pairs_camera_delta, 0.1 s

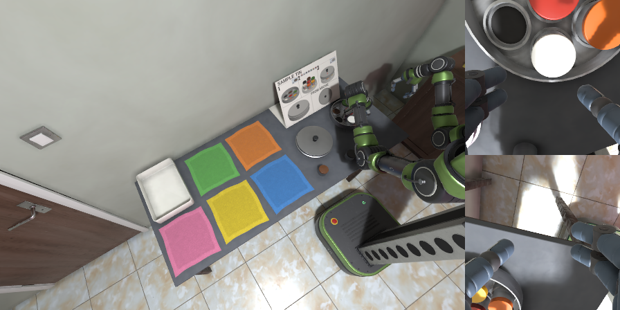R 947 -357 1280, 10 45 88, 77 53 -36, 53, tips 0 -36 145, 12 35 147, -12 34 147. L 685 -209 1279, 10 45 89, 99 4 -13, 66, tips 0 42 145, 12 -41 147, -12 -41 147. Base. Camera 1980, -10 -45 -89

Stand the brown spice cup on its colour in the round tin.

R: position x=+0 y=+0 z=+0 grip=+1 thumb thumb_x=+0 thumb_y=+0 thumb_z=+0 index index_x=+0 index_y=-1 index_z=+0 middle middle_x=+0 middle_y=+0 middle_z=+0 | L: position x=-26 y=+38 z=-18 rotation rx=-1.0 ry=-4.4 rz=-8.5 grip=+1 thumb thumb_x=+0 thumb_y=+0 thumb_z=+0 index index_x=+0 index_y=+0 index_z=+0 middle middle_x=+0 middle_y=+0 middle_z=+0 | base forward=+0 left=+0 turn_left=+0.0
